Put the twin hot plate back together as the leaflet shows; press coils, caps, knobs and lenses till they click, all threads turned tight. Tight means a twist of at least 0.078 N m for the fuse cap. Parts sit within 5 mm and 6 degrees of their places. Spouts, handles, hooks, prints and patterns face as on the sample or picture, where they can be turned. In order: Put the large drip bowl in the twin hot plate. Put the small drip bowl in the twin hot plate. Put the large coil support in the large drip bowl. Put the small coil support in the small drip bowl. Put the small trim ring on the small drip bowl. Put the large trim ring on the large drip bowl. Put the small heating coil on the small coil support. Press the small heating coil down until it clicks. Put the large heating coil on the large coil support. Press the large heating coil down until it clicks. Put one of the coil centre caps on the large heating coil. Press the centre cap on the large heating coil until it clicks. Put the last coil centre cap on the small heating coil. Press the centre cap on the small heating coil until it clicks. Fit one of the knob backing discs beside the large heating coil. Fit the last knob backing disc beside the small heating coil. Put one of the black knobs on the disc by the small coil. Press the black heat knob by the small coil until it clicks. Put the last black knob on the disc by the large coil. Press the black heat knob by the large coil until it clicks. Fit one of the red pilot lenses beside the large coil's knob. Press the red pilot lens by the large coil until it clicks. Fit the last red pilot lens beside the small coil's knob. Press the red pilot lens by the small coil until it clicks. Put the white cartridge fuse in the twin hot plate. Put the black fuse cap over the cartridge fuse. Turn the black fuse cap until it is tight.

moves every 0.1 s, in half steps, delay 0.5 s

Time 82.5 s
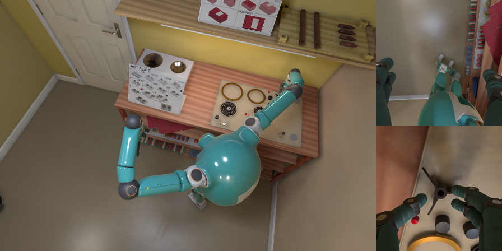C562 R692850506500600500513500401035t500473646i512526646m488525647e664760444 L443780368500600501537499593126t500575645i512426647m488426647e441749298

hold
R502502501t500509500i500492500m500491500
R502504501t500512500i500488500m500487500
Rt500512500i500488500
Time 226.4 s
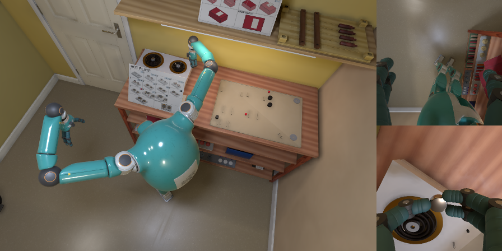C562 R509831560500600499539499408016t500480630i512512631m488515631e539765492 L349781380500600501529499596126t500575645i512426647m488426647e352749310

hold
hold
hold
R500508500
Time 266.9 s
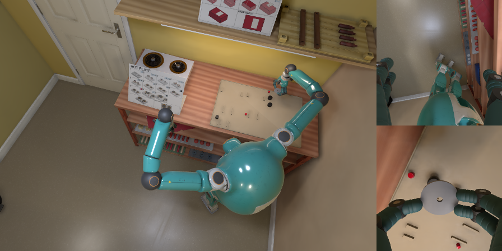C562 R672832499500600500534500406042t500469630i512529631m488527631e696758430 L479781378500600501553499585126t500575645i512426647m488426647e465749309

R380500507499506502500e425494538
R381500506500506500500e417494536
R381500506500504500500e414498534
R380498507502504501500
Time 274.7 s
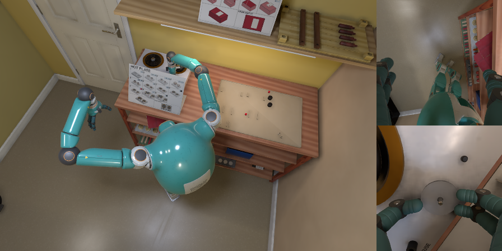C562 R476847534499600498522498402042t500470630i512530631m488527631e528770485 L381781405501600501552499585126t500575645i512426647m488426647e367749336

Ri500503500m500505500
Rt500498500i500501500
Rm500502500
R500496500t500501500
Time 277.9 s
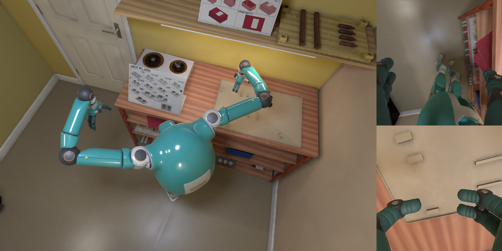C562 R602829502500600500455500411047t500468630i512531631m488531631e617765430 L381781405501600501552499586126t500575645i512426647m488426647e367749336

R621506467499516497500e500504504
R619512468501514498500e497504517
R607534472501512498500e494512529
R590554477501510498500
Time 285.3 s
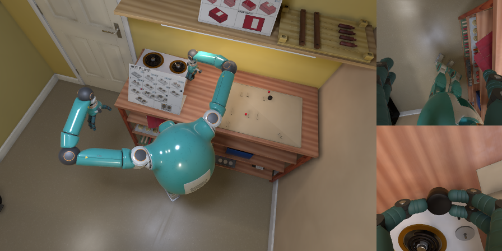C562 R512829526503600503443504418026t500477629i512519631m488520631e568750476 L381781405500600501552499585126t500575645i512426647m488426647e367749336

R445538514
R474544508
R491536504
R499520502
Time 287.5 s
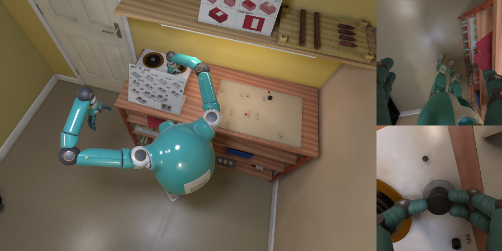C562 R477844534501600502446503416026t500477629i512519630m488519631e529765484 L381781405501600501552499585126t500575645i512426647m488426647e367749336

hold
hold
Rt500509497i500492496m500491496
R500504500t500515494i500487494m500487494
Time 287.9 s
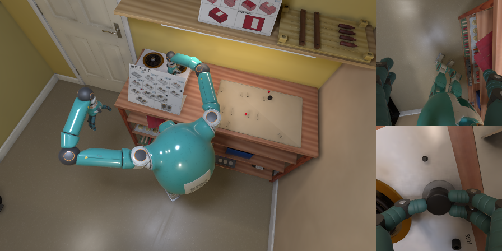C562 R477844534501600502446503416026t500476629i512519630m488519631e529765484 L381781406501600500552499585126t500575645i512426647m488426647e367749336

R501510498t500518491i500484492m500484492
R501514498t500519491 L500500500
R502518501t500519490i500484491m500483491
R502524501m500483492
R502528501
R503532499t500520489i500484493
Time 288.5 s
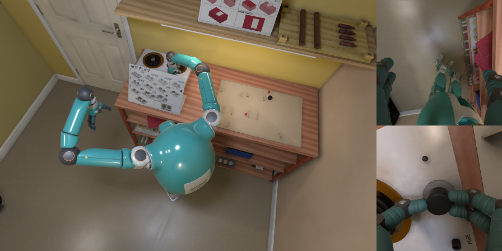C562 R477844534501600503446503416026t500476629i512519630m488519631e529765484 L381781405500600501552499585126t500575645i512426647m488426647e367749336

R503536499
R502540501
R502542501
R500504504500500500500 L499502506
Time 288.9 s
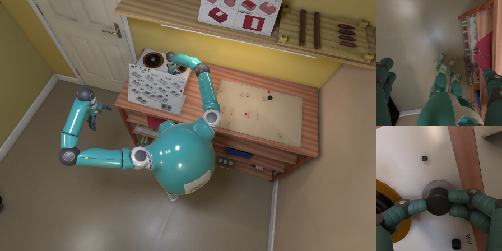C562 R476844534501600503446503416026t500476629i512519629m488519630e529765484 L381781405501600501552499585126t500575645i512426647m488426647e367749336

R501502503498500499500
hold
L500494500
hold
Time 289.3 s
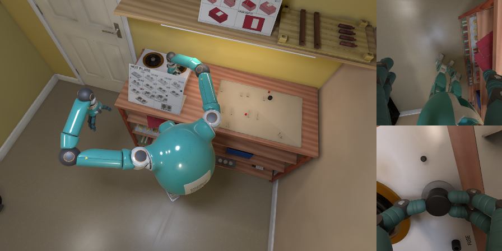C562 R476845534500600503446503416026t500475628i512519628m488519629e529766484 L381781405501600501552499585126t500575645i512426647m488426647e367749336

hold
R500504500501500498500t500517492i500486494m500485493
Rt500507497i500494498m500493498
Rt500499500i500501500m500501500
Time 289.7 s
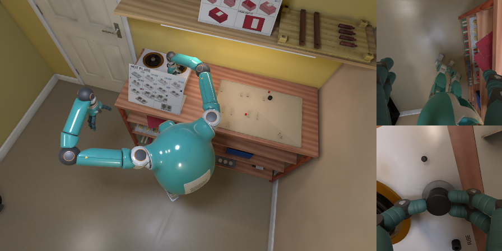C562 R477844534500600502446502416026t500476629i512519629m488519630e530765484 L381782405501600501552499586126t500575645i512426647m488426647e367749336

R500504500t500498500i500502500m500502500
Rt500497500i500503500m500503500
Rt500496500i500504500m500504500
R500502500t500493501i500508500m500509500
Rt500496500m500507500
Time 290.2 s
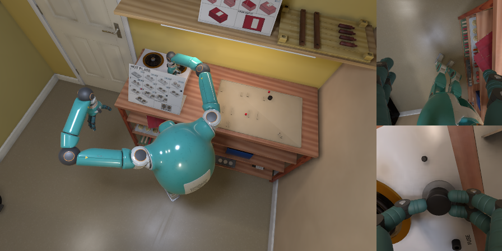C562 R477844534501600503446503416026t500476629i512519630m488519631e530765484 L381781405500600501552499586126t500575645i512426647m488426647e367749336

Rt500499500i500505501
Rt500498500i500505501m500504500
R500488500
R500468500i500503500
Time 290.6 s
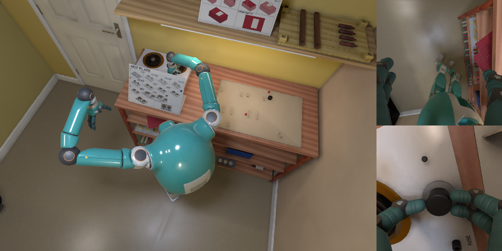C562 R477844534501600503446503416033t500472629i512522630m488523631e530765484 L381781406500600501552499585126t500575645i512426647m488426647e367749336

R515448497
R540440496
R574454492498500499500
R602480488
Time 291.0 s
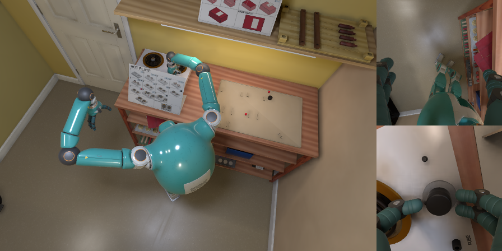C562 R477844534501600503446503416044t500469629i512529631m488530631e530765484 L381781406500600501552499585126t500575645i512426647m488426647e367749336

R617498487
R619502487497498501500
R619502487
R619502487
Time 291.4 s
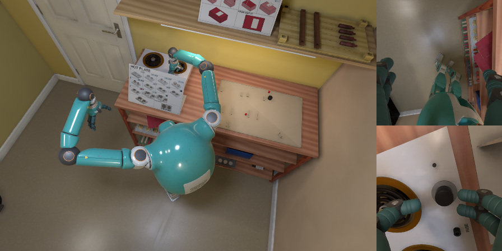C562 R482832533501600504446503416047t500467630i512531631m488531631e535759483 L381781405501600501552499585126t500575645i512426647m488426647e367749336

R619502487498498499500e590496465
R620500485e582496463
R620500485497498501500
R620504485
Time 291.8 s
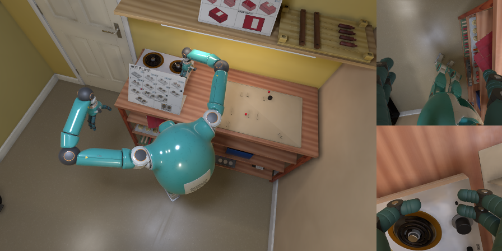C562 R507831531501600503447503416047t500467630i512531631m488531631e557754480 L381781406501600501552499585126t500575645i512426647m488426647e367749336

R619502487498498499500
R619500487498498499500
R619500487
R619500487498498499500
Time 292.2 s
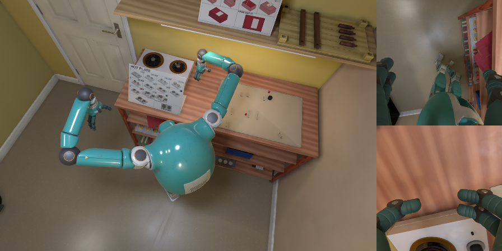C562 R533831528501600502448502415047t500467630i512531631m488531631e577752473 L381781406501600501552499585126t500575645i512426647m488426647e367749336

R619500487
R618500486498498499500
R618502486497498501500
R619502487
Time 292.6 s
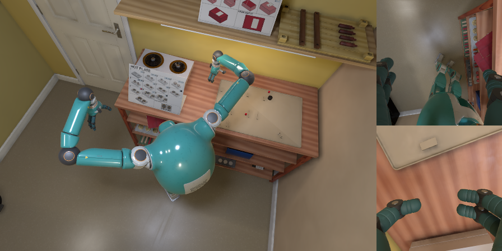C562 R559831526500600501449501414047t500467630i512531631m488531631e594755462 L381781406501600501552499585126t500575645i512426647m488426647e367749336

R619500487
R619500487498498499500
R615504486
R607510488
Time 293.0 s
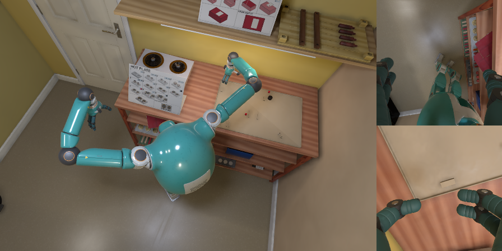C562 R585831523500600501450501413047t500467630i512531631m488531631e604758453 L381781406501600501552499585126t500575645i512426647m488426647e367749336

R588522492
R564536494501498498500
R540542496
R520538498 L500500500
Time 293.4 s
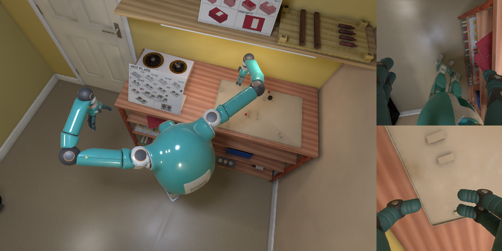C562 R611831520499600499451499413047t500467630i512531631m488531631e608760447 L381781406501600501552499585126t500575645i512426647m488426647e367749336

R507524500
hold
R500502500
hold
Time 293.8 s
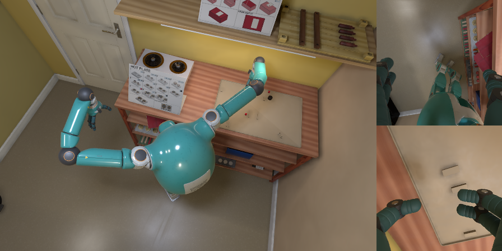C562 R629837519500600500452500412047t500467630i512531631m488531631e608761449 L381782406501600501552499585126t500575645i512426647m488426647e367749336

hold
B497497500
B490491499
B481484499
B473477499
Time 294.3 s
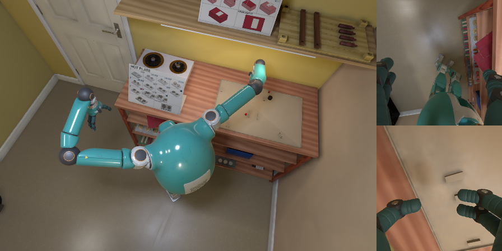C562 R630842519500600500452500412047t500467630i512531631m488531631e606762451 L381781406500600501552499585126t500575645i512426647m488426647e367749336

B467472498
B463469498
B462468498
B463469498
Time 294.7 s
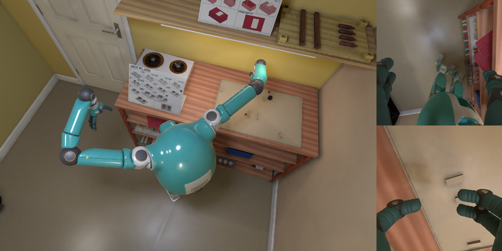C562 R633842518501600500452500413047t500467630i512531631m488531631e609762450 L383782405501600500552499585126t500575645i512426647m488426647e369749336

B467471498
B472476498
B480483499
B489490500
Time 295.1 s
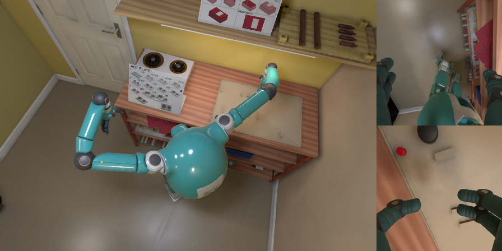C562 R653842510500600500451500413047t500467630i512531631m488531631e626762444 L403781399501600501552499585126t500575645i512426647m488426647e386749330

hold
hold
hold
hold
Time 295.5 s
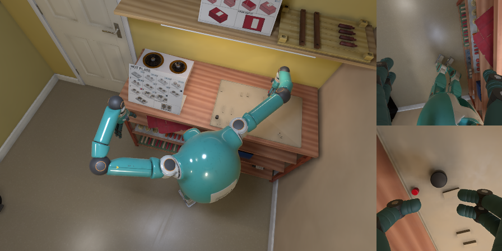C562 R671842504500600500451500413047t500467630i512531631m488531631e645762437 L421781394500600501553499585126t500575645i512426647m488426647e404749325

hold
hold
hold
hold
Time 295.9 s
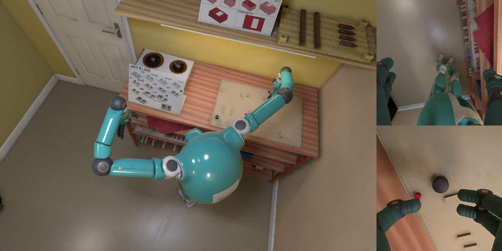C562 R672842503500600500451500413047t500467630i512531631m488531631e648762436 L422782393501600500553499585126t500575645i512426647m488426647e407749324

R500510500500498500500
R501524498500494500500
R501538498500492500500
R501544498500492500500
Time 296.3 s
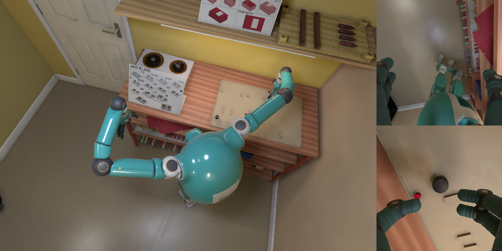C562 R673842503500600500451500413047t500467630i512531631m488531631e648762436 L422781393500600501553499585126t500575645i512426647m488426647e407749324

R500544500500494500500
R500540500500496500500
R500532500501496498500
R501522498
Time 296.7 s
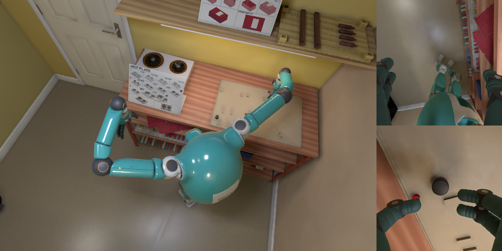C562 R673845503500600500453500412047t500467630i512531631m488531631e648762437 L422781393501600501553499585126t500575645i512426647m488426647e407749324

R498514499
R500508500
R500504500
hold
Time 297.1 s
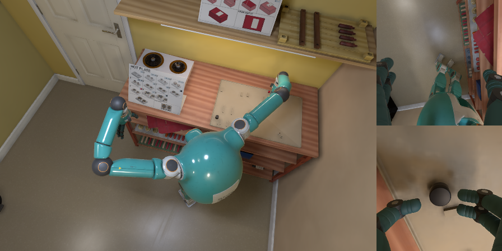C562 R673855503500600500457500410047t500467630i512531631m488531631e646764440 L422782393501600501553499585126t500575645i512426647m488426647e407749324

R500500500
hold
Rt500503500i500496500m500496500
R500504500t500504500i500495500m500495500
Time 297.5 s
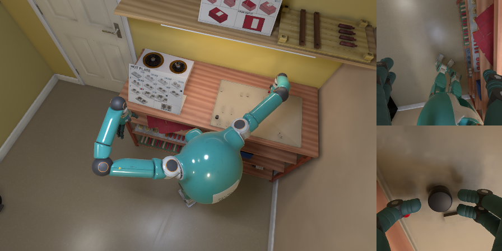C562 R673858503501600500457500410047t500467630i512531631m488531631e645765441 L422781393501600501553499585126t500575645i512426647m488426647e407749324

R501508498i500495500m500495500
R501508498t500506500i500495500m500495500
Ri500495500m500495500
R500500500i500495500m500495500
Rt500503500i500495500m500495500
Ri500495500m500495500
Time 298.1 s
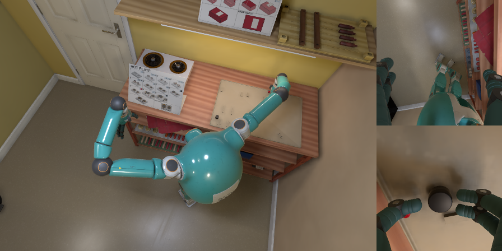C562 R673858503501600500457500410042t500469630i512529631m488528631e645766442 L422781393501600501553499585126t500575645i512426647m488426647e407749324

Rt500501500i500495500m500498500
Rt500498500i500495500m500500499
Rt500501499i500499500m500498499
Rt500505497i500498498m500496498
